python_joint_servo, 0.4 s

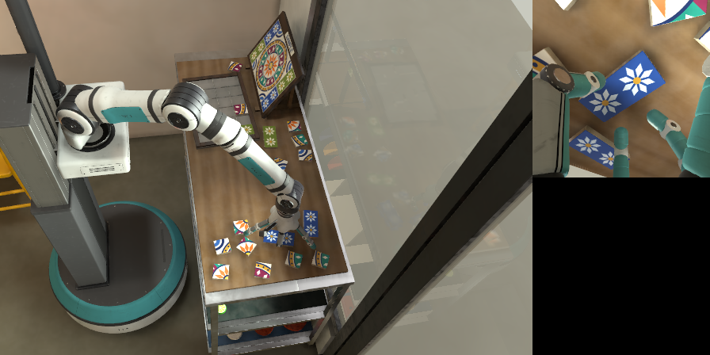R joints 27 59 76 0 45 -97, 629 -293 52, 0 0 -100, 35 94 0, 64, tips 0 -40 147, 113 -36 129, 23 32 147, -24 32 147, -113 -37 129. Torso joints 745. Base. Camera 313 -1005 1539, 17 52 -83, 98 -18 9
arm.servo_j([0.478, 1.027, 1.322, 0.006, 0.787, -1.695])
arm.gripper.move(0.064)
arm.move_thumb(0.000, -0.040, 0.147)
arm.move_index(0.113, -0.036, 0.129)
arm.move_middle(0.023, 0.032, 0.147)
arm.move_ring(-0.024, 0.032, 0.147)
arm.move_little(-0.113, -0.037, 0.129)
torso.move(0.745)
base.move(0.000, 0.000, 0.000)

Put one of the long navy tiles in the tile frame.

arm.servo_j([0.480, 1.032, 1.322, 0.006, 0.783, -1.723])
arm.move_thumb(0.000, -0.041, 0.147)
arm.move_index(0.113, -0.037, 0.129)
